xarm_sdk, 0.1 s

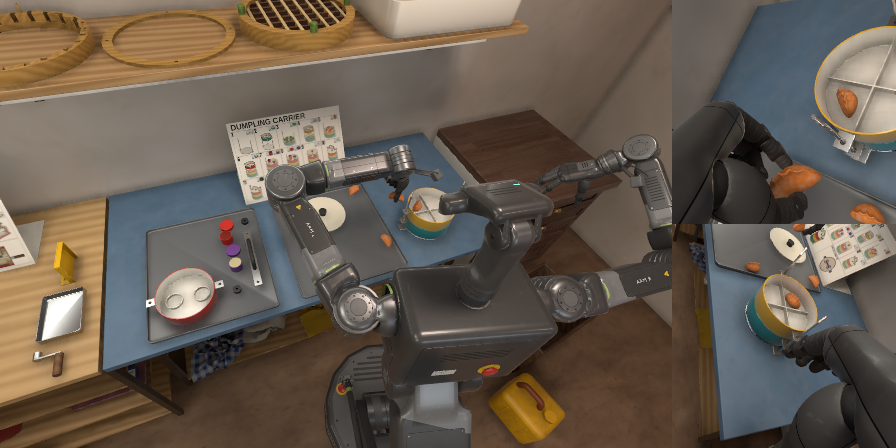R 371 -446 271, 0 0 -100, 34 94 0, 96, tips 15 -12 123, 21 106 124, 4 106 125, -13 107 122, -28 104 102. L 464 18 207, -8 4 -100, -92 39 9, 12, tips 16 -27 124, 15 -66 126, 7 -44 70, -10 -41 62, -21 -40 57. Base. Camera -262 324 985, 62 -10 -78, -9 -99 5
right.set_servo_cartesian([371.1, -446.2, 270.8, 180.0, -0.1, 160.0])
right.set_gripper_position(850)
right.move_thumb(15.1, -12.1, 123.1)
right.move_index(21.1, 105.7, 124.2)
right.move_middle(4.0, 106.3, 125.3)
right.move_ring(-12.5, 106.7, 121.6)
right.move_little(-28.1, 104.4, 102.2)
left.set_servo_cartesian([464.3, 17.5, 206.9, 174.9, 0.2, -113.3])
left.set_gripper_position(109)
left.move_thumb(15.6, -27.2, 124.2)
left.move_index(15.4, -65.5, 126.0)
left.move_middle(6.7, -43.5, 70.2)
left.move_ring(-9.8, -41.0, 62.4)
left.move_little(-21.4, -39.9, 56.9)
base.move(0.0, 0.0, 0.0)

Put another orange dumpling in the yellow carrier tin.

right.set_servo_cartesian([370.9, -446.1, 271.4, 180.0, 0.0, 160.0])
right.move_thumb(14.9, -12.0, 123.1)
right.move_ring(-12.6, 106.7, 121.6)
right.move_little(-28.2, 104.3, 102.2)
left.set_servo_cartesian([467.8, -51.4, 232.9, 174.0, -0.2, -118.6])
left.set_gripper_position(0)
left.move_thumb(16.0, -30.1, 123.6)
left.move_index(15.7, -62.5, 125.3)
left.move_middle(6.6, -43.4, 70.8)
left.move_ring(-9.8, -41.1, 62.2)
left.move_little(-21.1, -39.9, 56.8)
base.move(0.1, -0.1, 0.0)
